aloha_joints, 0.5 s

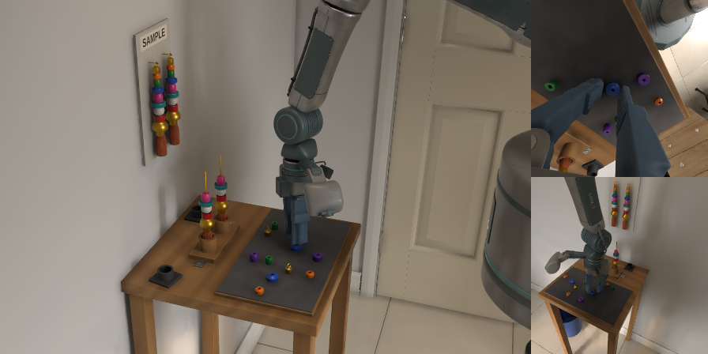R joints -9 63 100 16 23 -56, 533 103 848, -10 10 -99, -75 65 13, 27. Torso joints 364. Base. Camera -44 1178 1609, 47 -76 -45, -85 -53 1
[-0.149, 1.095, 1.743, 0.287, 0.395, -0.979, 0.30, 0.364, 0.000, 0.000, 0.000]

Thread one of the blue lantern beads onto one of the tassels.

[-0.159, 1.142, 1.720, 0.306, 0.371, -0.990, 0.30, 0.364, 0.000, 0.000, 0.000]
